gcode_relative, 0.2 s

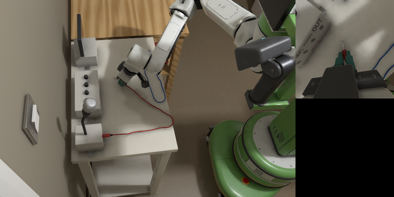R 772 -177 41, 25 -19 -95, -61 -79 0, 12. Base. Camera 792 548 1024, -10 -54 -84, -99 8 7

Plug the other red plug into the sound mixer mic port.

G91 G1 X2.0 Y16.6 Z11.1 A0.1 B-0.2 C11.0 S0.4
